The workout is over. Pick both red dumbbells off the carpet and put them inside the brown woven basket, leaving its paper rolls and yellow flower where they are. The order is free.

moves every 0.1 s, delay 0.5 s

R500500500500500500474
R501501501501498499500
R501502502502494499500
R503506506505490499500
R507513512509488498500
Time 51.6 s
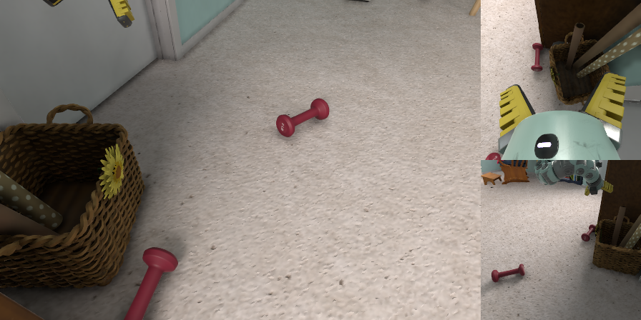C545 R437541380475571435403477512087e489513419

R512520518512487498500
R517523521514486500500
R521522524514486501500
R524520525515486501500
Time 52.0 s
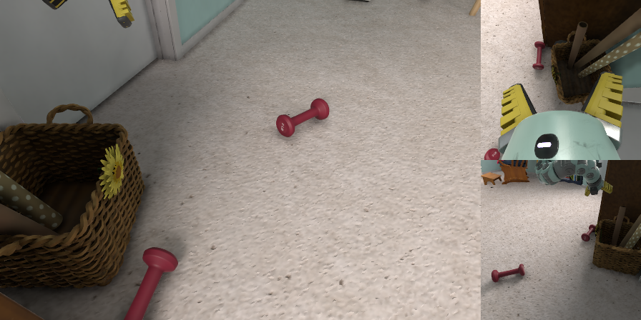C545 R437542380479573435403477506081e488513420

R527518527515486501500e516496500
R529516527515486501500e519496498
R531514528514486500500e521497497
R533512529514485500500e522499495
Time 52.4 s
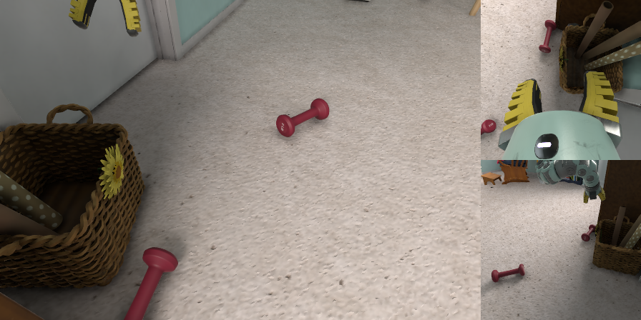C545 R442550388491583445403479484062e486512421

R534509529513484499500e523501493
R536508529512484498500e524497493
R537506529511483497500e524498491
R538505529510483496500e523495492
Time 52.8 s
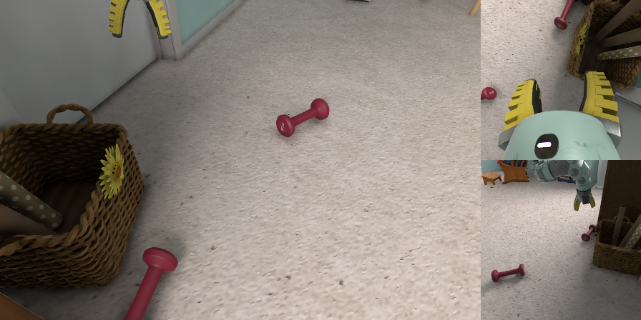C545 R454557399499593462409484462062e493510421

R540504529509483495500e523492493
R541503529507482493500e521493493
R542502529505481493500e519498492
R543501529504481493500e519501490
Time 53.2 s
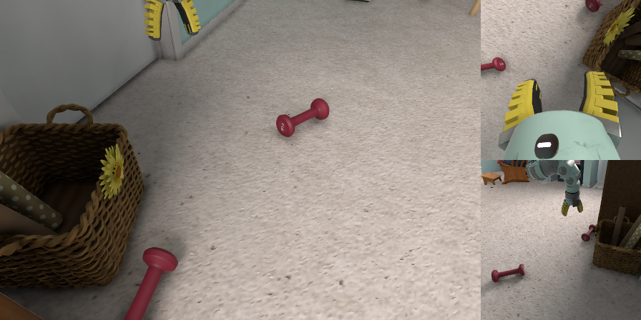C545 R468560410507598480420493440062e503509418

R545499527503481492500e519501488
R547498525502481492500e519500487
R547498524501481492500e517502487
R547498524500481493500e517501488
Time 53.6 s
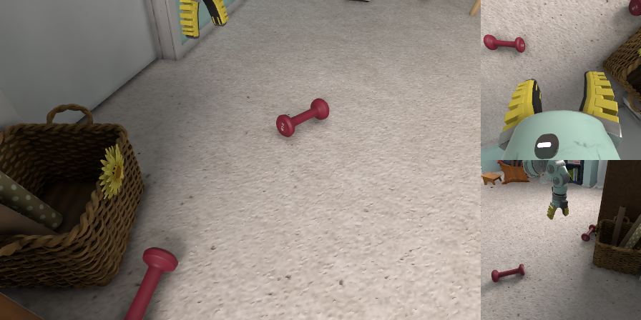C545 R484562422517598494437506422062e512507415

R546498524500480494500e516503488
R545498524500480494500e515502488
R545500522500480495500e514504489
R544501521500480496500e514504489
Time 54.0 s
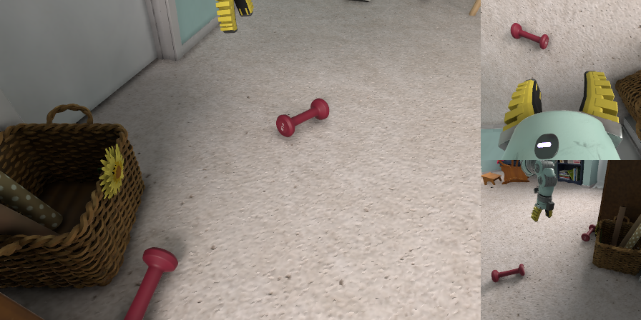C545 R502561433528596503461514409062e520507411

R542503519500479498500e514505488
R540504517501479499500e514506489
R537507516502479501500e513508489
R535510514502479502500e511511489
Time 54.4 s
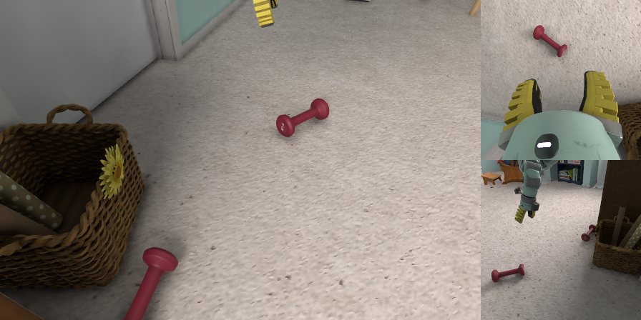C545 R521561442534593511488516402062e527508406

R531515511502480503500e509513491
R526519509503480503500e506517494
R520523507503481503500e504516496
R514526505503484504500
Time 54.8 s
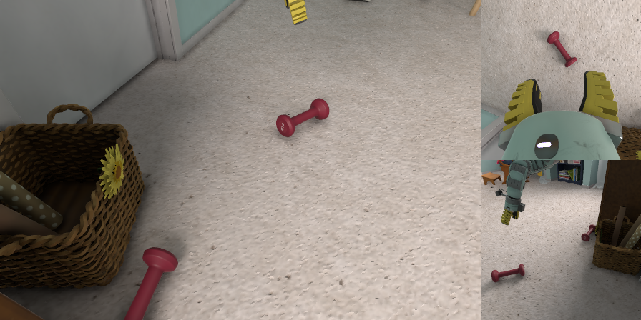C545 R538562450532593520516515403062e533510402

R507526504502487504500
R503524502501491503500
R499516502501494501500
R497508501
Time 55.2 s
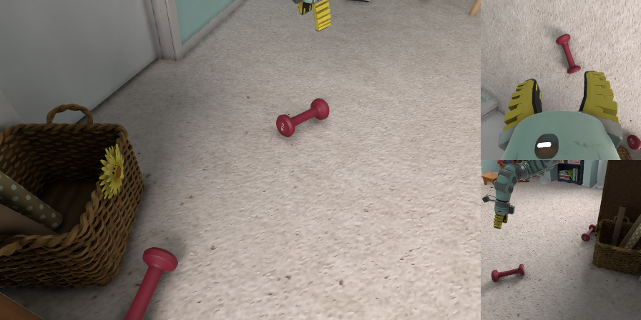C545 R551568454522593529542518411062e536515399

hold
hold
R500500501
hold
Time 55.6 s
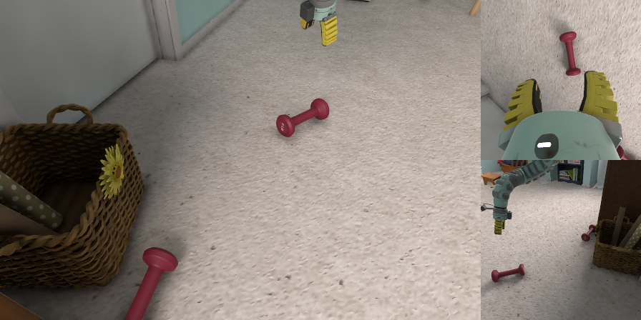C545 R555578455513594533555521419062e537520399

hold
R500503500e500504500
R500508500e500509499
R500514500e500514499
R500518500e501518500
R500523500e500522500
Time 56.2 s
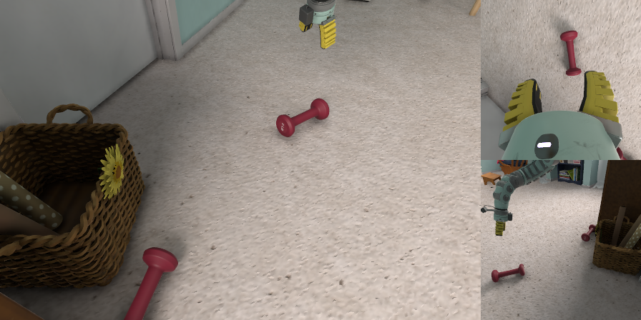C545 R554579455513593534556521420062e537521399

R500527500e499525500
R500528500e499526501
R500526500e499525500
R500524500e500523500
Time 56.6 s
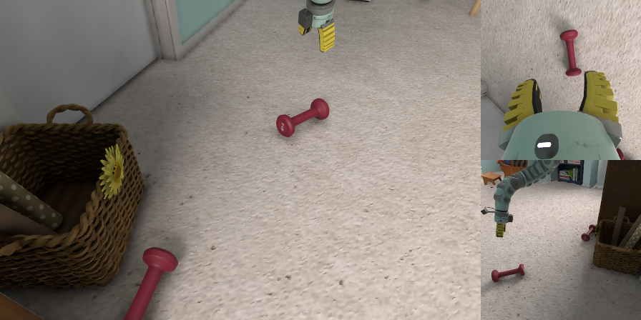C545 R554582455512593534556521420062e537524399

R500523500e500522499
R500523500e500523499
R500523500e500523499
R500523500e500523499
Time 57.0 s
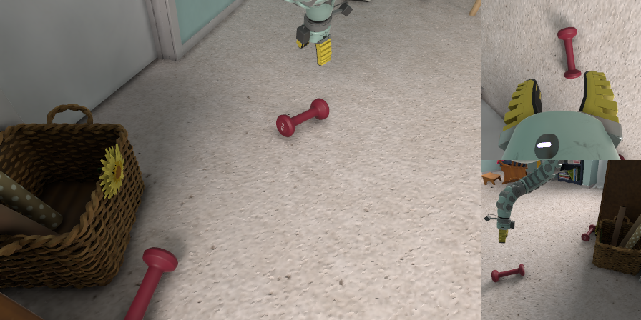C545 R554593455512593534556522420062e536534400

R500523500e500523499
R500523500e500523499
R500523500e501523499
R500525500e500523500
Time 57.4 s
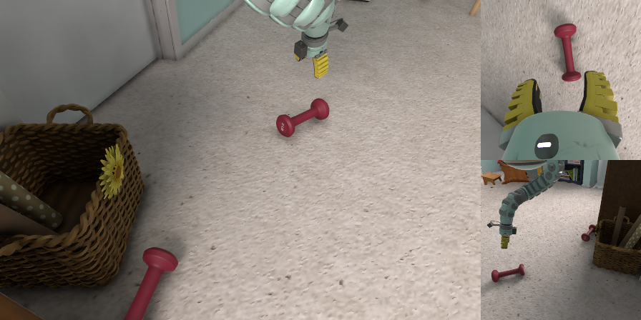C545 R554603455512593534556522420062e536544400

R500524500e500523500
R500523500e500523499
R500522500e501523499
R500524500e501523499
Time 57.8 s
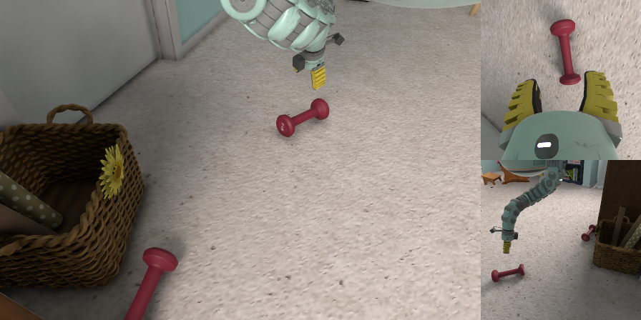C545 R554612455513593534556522420062e536553400

R500525500e500524500
R500523500e500523499
R500518500e501521498
R500512500e502516498
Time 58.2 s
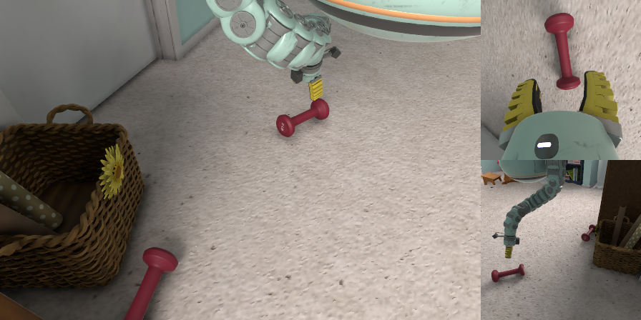C545 R554622455512593534556522420062e536563400

R501507500
hold
hold
hold
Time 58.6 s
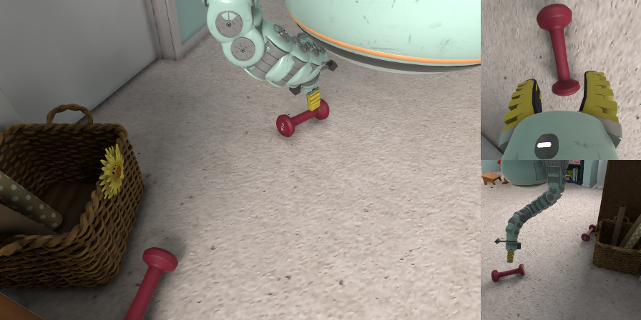C545 R554632455512593534556521420062e536573400

hold
hold
hold
hold
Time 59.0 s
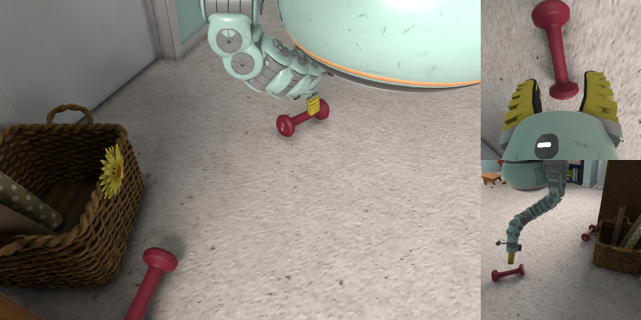C545 R554635455513593534556521420062e537577399

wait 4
R497510502500499501500
R496520505
R497530509500499500500
R499535511
R500536512
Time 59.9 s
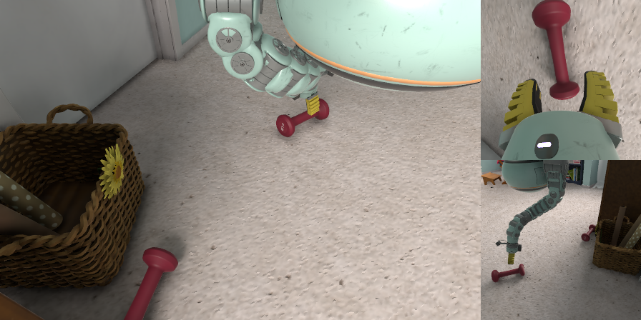C545 R554635455512593534556521420062e537577399

R501533511
R501527509500499500500
R500522506e493504525
R500519503499500500500e498505517
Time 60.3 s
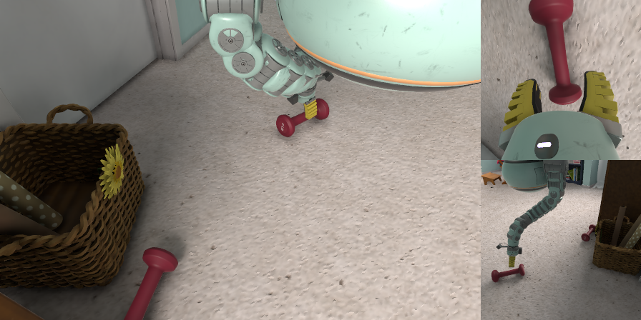C545 R553642457511593534557522421062e534580403

R501514504500500499500e501504513
R503505506501499499500e503501508
hold
R500499501
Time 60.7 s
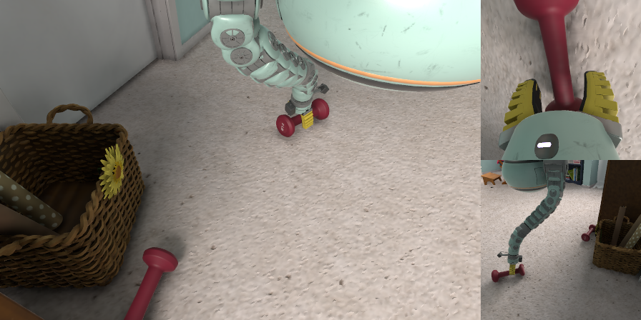C545 R554655462511593534557522421062e529584415

R499500499500500500460
R499500499500500500460
R500501500500500500460
hold
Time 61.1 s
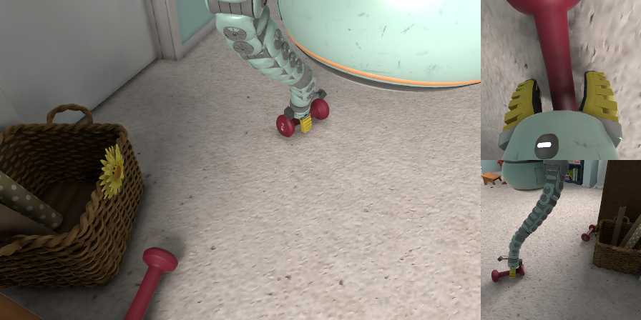C545 R555661463511593534557522421062e529586421

R501500501500500500460
R500499500500500500460
R499500500500500500461
R499500500
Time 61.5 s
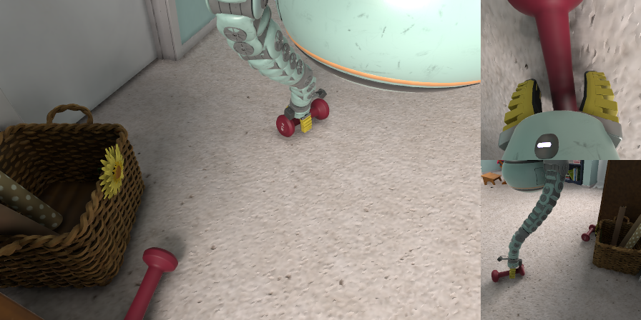C545 R555661464511593535558522421061e529586421

hold
hold
R499499500
R500493500
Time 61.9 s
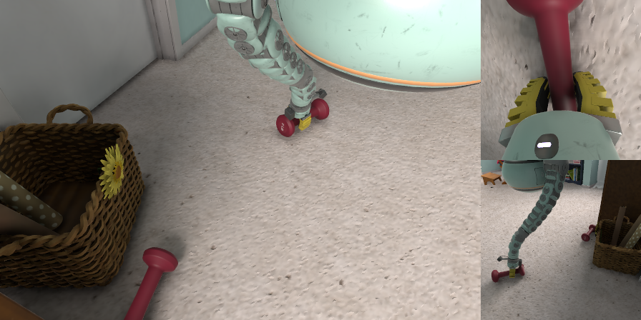C545 R555661464511593535558522421031e529586421

R500484500500501500500
R502476501
R501473502
R502473503
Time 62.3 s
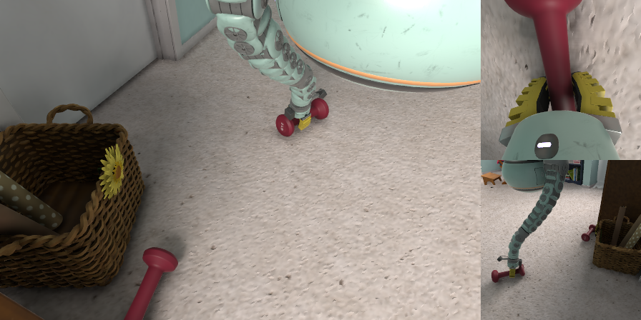C545 R555661464511593535558522421030e529586421

R502477504
R502486504
hold
hold
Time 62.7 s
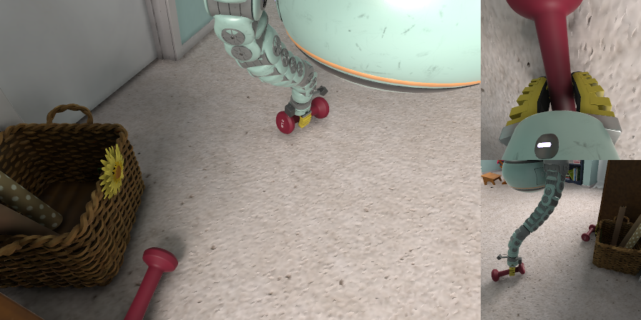C545 R554656463511594533557522421030e529586417

hold
hold
hold
R501497502
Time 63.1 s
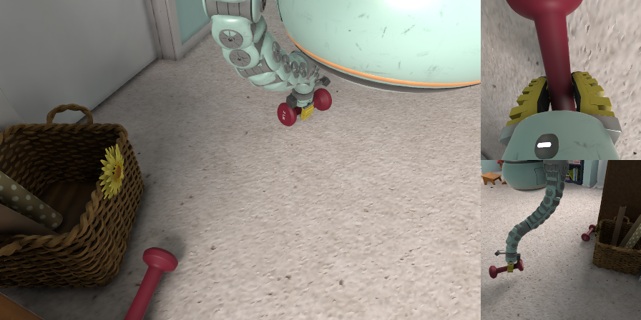C545 R555648463511593534557522421030e530585413

R501497503
hold
hold
hold
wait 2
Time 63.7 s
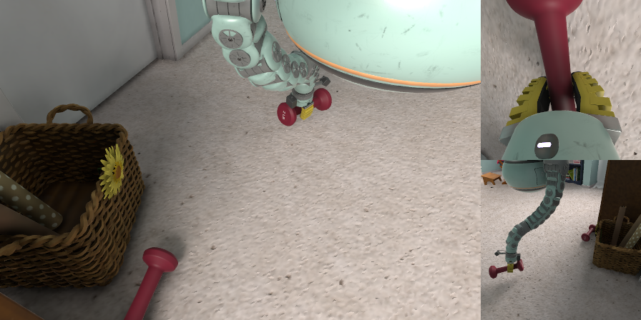C545 R555648463511593534557522421030e530585413

hold
Re502495501
Re504492499
hold
R501496501e503491500
Re501492500
R501497501e500493504
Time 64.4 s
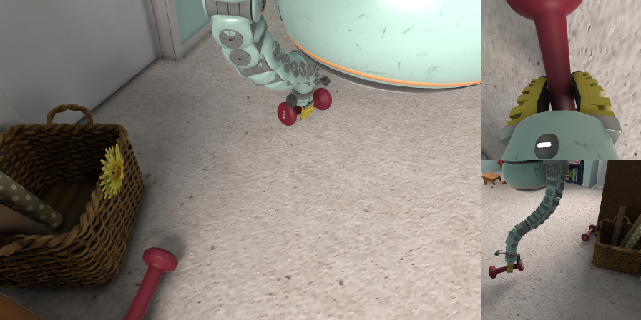C545 R555648464511593534557522421030e530585413

Re502491502
R501495502500501499500
R504488506e500489505
R500495501499505499500
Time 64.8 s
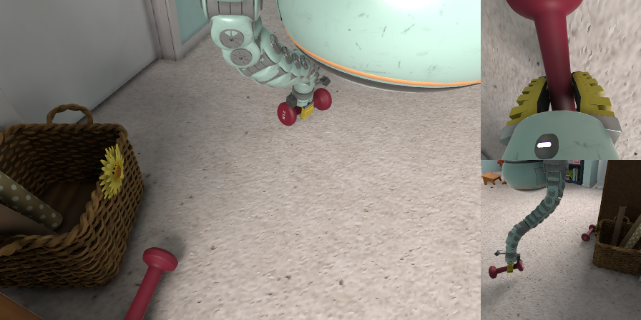C545 R555649464511593534557522421030e531583414

R501482505500509497500
R499473512501513497500
R490484509499516499500
R485481512499518498500
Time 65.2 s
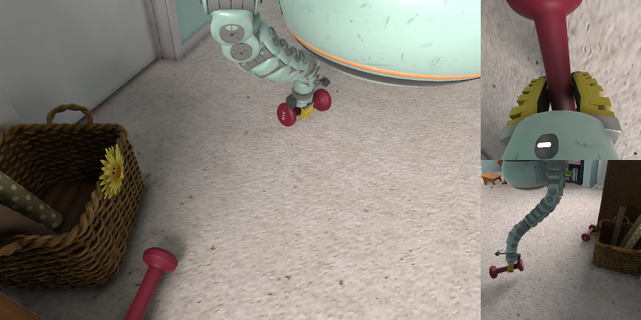C545 R555648464511593535557522421030e530580415

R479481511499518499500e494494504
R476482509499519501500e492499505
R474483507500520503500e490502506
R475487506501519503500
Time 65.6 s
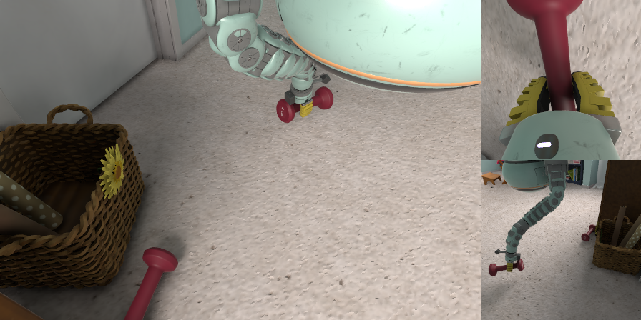C545 R554645464515594531548520415030e530577415

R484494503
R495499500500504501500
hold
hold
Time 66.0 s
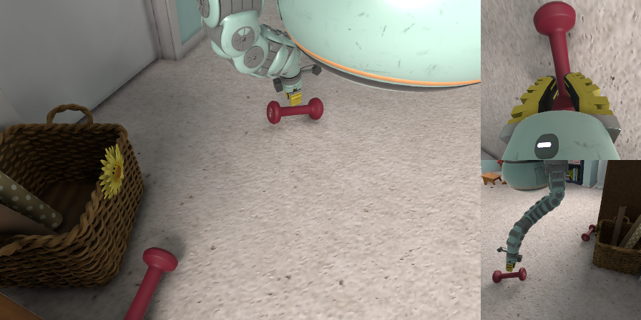C545 R546638468523594526526519405002e527574417

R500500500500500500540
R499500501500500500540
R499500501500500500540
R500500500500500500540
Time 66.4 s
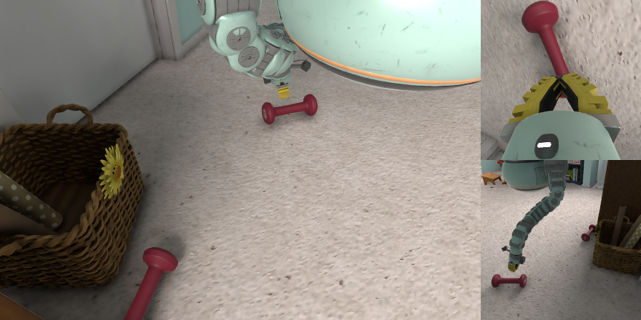C545 R539634470525594523509521403000e524574419

R500500499500500500540
R501500499500500500540
R500500500500500500532
hold
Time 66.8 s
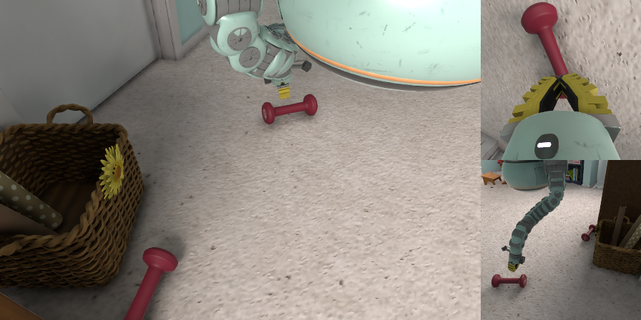C545 R539635470525594523508521403002e524574419

hold
hold
hold
hold
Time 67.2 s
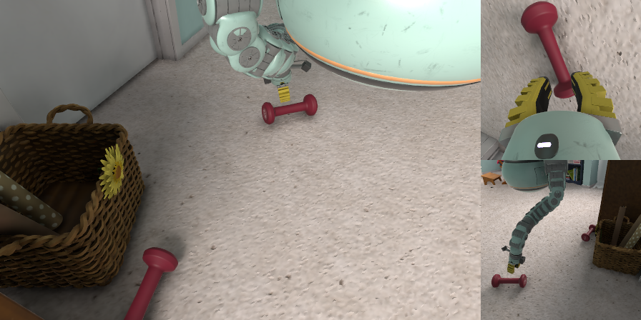C545 R539635470525594523508521403037e525574419

R501501499501499500500
R502502498504496500500
R503505496508493500500
R503509495511491501500
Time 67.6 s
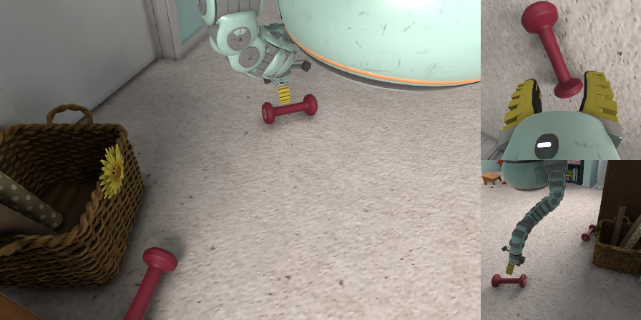C545 R539635470525594523508522403062e524574419

R504518495513489502500
R505527501514488503500
R507533507512490503500
R505532512508494502500
